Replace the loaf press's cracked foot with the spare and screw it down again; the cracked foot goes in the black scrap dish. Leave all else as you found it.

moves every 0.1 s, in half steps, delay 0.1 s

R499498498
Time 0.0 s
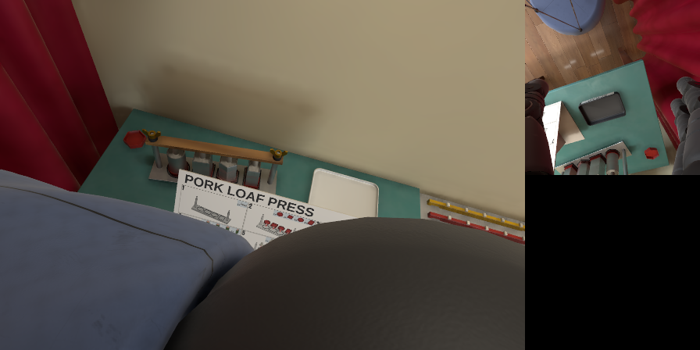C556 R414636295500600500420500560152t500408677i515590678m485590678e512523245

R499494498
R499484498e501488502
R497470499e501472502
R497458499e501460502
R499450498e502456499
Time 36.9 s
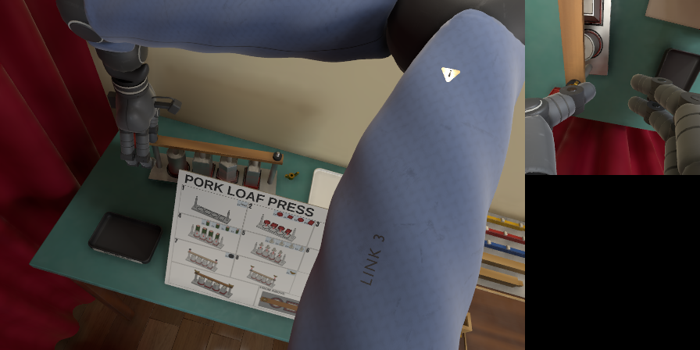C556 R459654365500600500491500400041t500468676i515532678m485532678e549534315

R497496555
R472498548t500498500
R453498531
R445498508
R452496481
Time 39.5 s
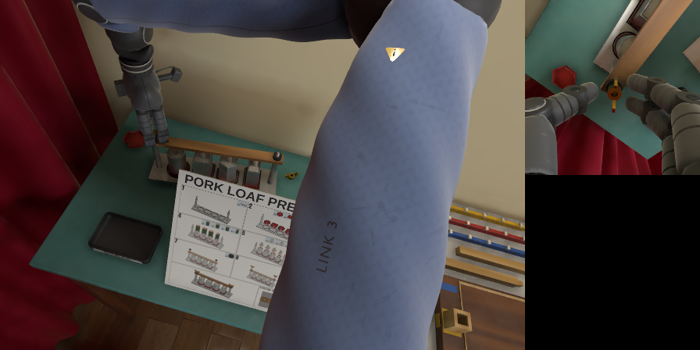C556 R456655380500600499543499410033t500472677i515527678m485527678e538531317

Rt500505500i500494500m500495500
Rt500505500i500495500m500495500
Rt500505500i500494500m500495500
Rt500505500i500494500m500495500
Rt500505500i500494500m500495500
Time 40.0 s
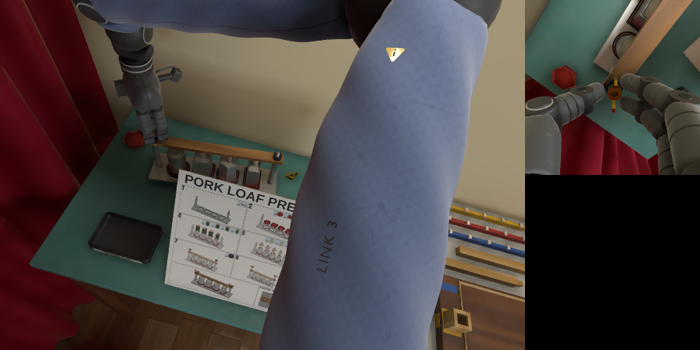C556 R456655380500600499543499410017t500480677i515518678m485520678e538531317

Rt500505500i500494500m500495500
Rt500505500i500494500m500495500
Rt500502499i500498499m500498499
Rt500506497i500496497m500495497
Rt500510495i500493496m500492496
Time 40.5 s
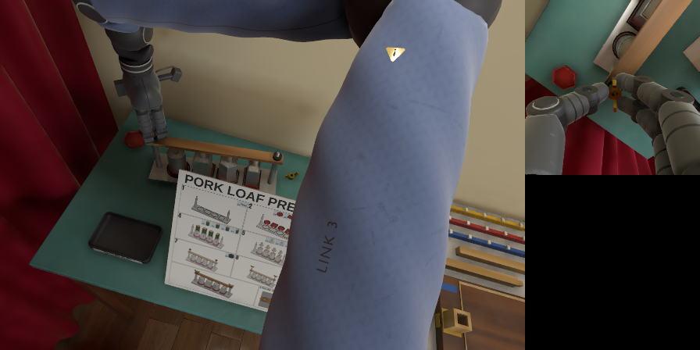C556 R456655380500600499543499410008t500484677i515512679m485515679e538531317

hold
Rt500507497i500495498m500494498
hold
hold
R499486498e498492497
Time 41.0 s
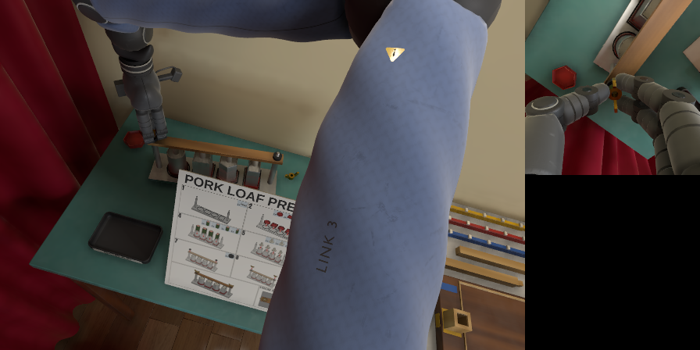C556 R456655380500600499543499410006t500485676i515512678m485515678e538531317

R499472498
R496460498
R493458495502502499500
R485470490502510499500
R476488482500520500500
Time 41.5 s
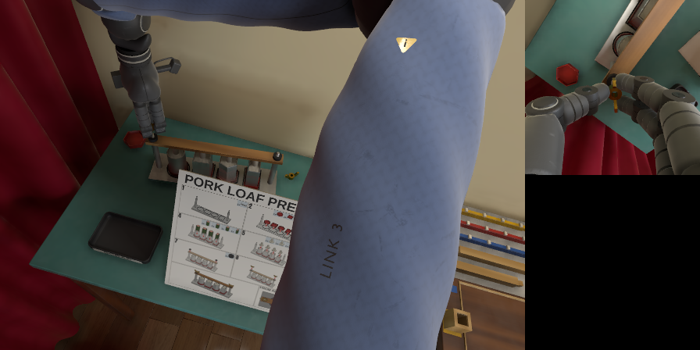C556 R456648379500600500541500409006t500485676i515512678m485515678e538526315

R467510475500528500500
R464526472500532500500
R459546468500534500500t500507497m500493497
R456560467498534501500t500509497i500494498m500492497e482548529
R462578469498530501500t500510496i500493497m500491496e479556532
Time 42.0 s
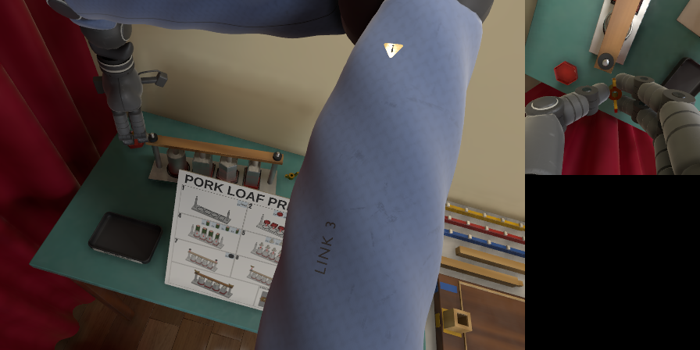C556 R448653374500600501518500402006t500485676i515512678m485515678e536532318

R467590475500528500500
R472596479500526500500t500508497i500494498m500492497
R476594482500522500500t500510496i500493498m500491497
R483582487500514500500
R490570490e489550518
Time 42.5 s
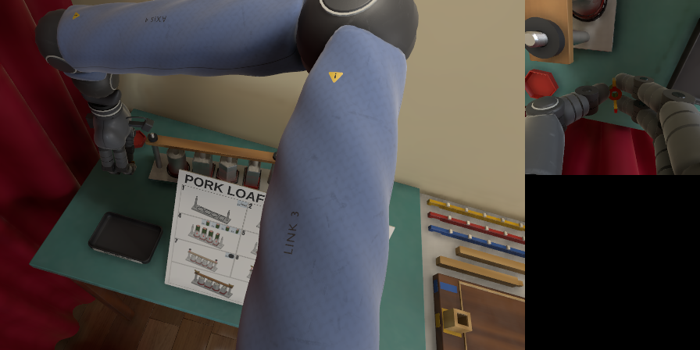C556 R440677368500600499493499400006t500485676i515512678m485515678e531548327

R494554494i500493497e495536512
R496538498t500509496e496528509
R499520498t500510496
Rt500507497i500496498m500493497
hold
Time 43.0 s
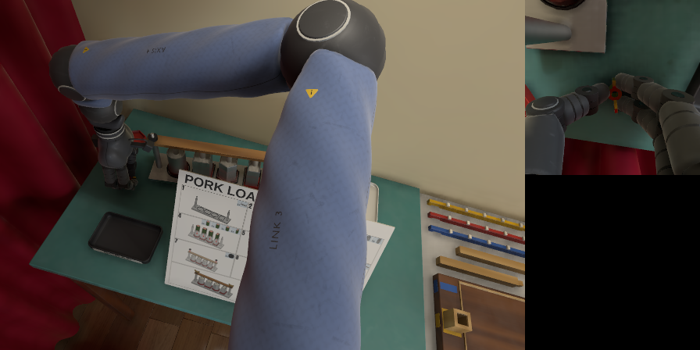C556 R439690366500600499491499400006t500485676i515511678m485515678e529557330

hold
Ri500495498
hold
R498498501
hold
hold
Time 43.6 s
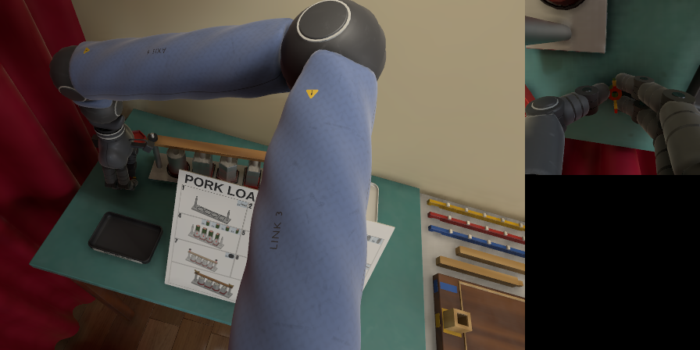C556 R439690367500600499491499400006t500485676i515512678m485515678e529557330

R499496498
hold
hold
R499500498
R500502500
R500504500
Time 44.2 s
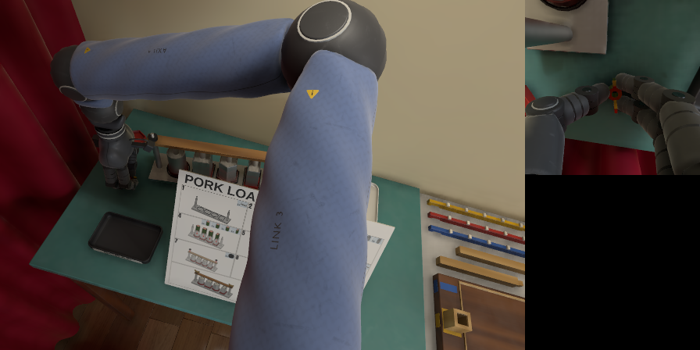C556 R439690367500600499491499400006t500485676i515512678m485515678e530557330

R497506499
R496508498
R498508497502500499500
hold
R499498498500500500500t500508497i500494498m500492497
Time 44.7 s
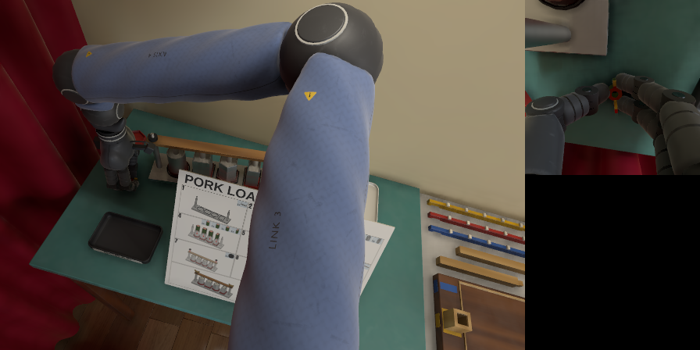C556 R439692367500600500491500400006t500485676i515512678m485515678e529558330

hold
hold
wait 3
Rt500507498i500495499m500493498
Rt500503499i500498499m500497499
Rt500499500i500501500m500501500
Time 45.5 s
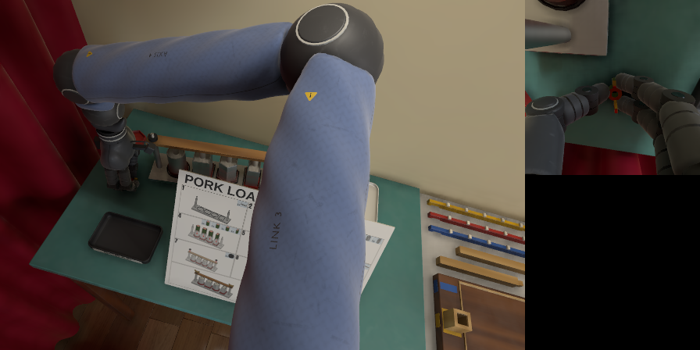C556 R439692367500600500491500400006t500485676i515512678m485516678e529558330

Rt500498500i500502500m500502500
Rt500497500i500503500m500503500
Rt500496500i500504500m500504500
Rt500491500i500512500m500508500
Rt500490500i500510500
